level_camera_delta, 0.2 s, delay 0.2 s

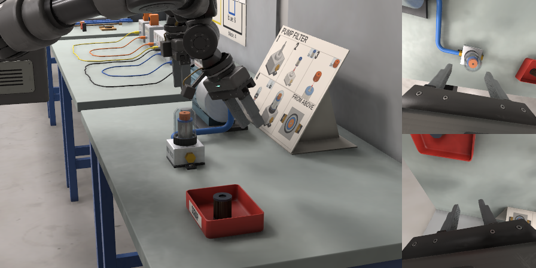R 103 424 1370, 50 87 3, -52 27 81, 44. L -49 403 1604, 5 100 -2, 27 -3 -96, 76. Base. Camera 596, 0 31 95, 100 1 0

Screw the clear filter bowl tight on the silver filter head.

R500500501 L485479583491500469500
